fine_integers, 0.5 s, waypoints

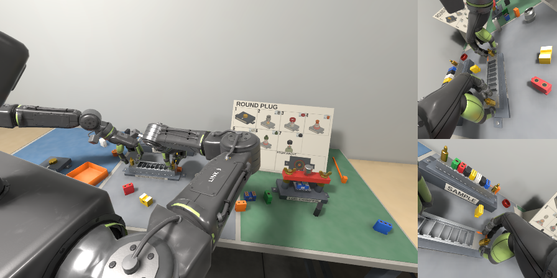R 517 40 946, 0 0 -100, 100 -1 0, 23, tips 15 27 124, 24 66 125, 6 66 125, -10 40 66, -21 39 60. L 470 211 945, 0 0 -100, -63 78 0, 23, tips 15 -28 125, 23 -66 125, 6 -66 125, -10 -41 66, -21 -39 60. Base. Camera -27 -326 1463, 79 31 -52, 37 -93 2
51717,4011,94573,22297,22084,-39,2334,1469,2749,12403,2368,6559,12502,621,6609,12464,-970,4026,6600,-2131,3892,5976,46962,21058,94491,-10435,29606,-6,2344,1467,-2758,12468,2348,-6578,12514,599,-6626,12523,-1011,-4066,6556,-2120,-3892,5964,0,0,0

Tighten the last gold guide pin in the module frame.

51644,3973,94680,13779,28278,41,2375,1476,2759,12404,2366,6564,12501,623,6602,12467,-972,4034,6632,-2069,3877,5932,46992,20945,94621,-19542,24562,-231,2401,1550,-2787,12371,2393,-6657,12485,600,-6666,12564,-1019,-4069,6494,-2084,-3891,5957,5,-8,-8
